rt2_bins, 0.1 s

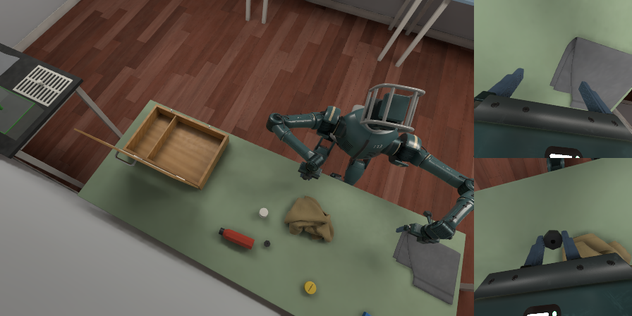R 368 -208 911, 1 0 -100, -1 100 0, 34. L 458 361 944, 0 0 -100, 0 100 0, 110. Base. Camera 948 -340 2235, -36 -19 -91, -43 90 -1

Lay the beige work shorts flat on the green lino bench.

0 127 113 127 129 128 124 188 128 128 128 128 128 128 0 128 128 128
